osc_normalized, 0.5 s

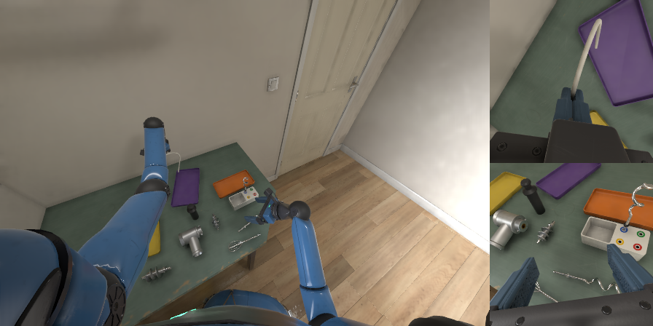R 467 11 168, 29 72 -63, 93 -38 -1, 94. L 673 516 229, 7 25 -96, -40 -88 -26, 4. Base. Camera 112 8 843, 68 8 -73, 11 -99 0

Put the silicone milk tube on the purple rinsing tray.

[0.002, -0.001, 0.000, 0.000, 0.000, 0.000, -1.00, 0.000, 0.000, 0.000, 0.000, 0.000, 0.000, 0.99, 0.055, -0.054, -0.025]
